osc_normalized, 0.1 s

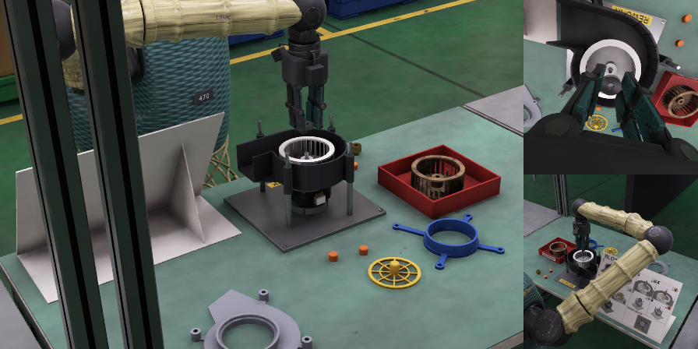R 623 -44 216, 0 0 -100, 22 98 0, 26. Base. Camera 1816 -1129 987, -68 55 -49, 64 76 -4

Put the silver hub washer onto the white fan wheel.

[0.000, -0.001, -0.043, 0.000, 0.000, 0.000, 0.71, 0.000, 0.000, 0.000]
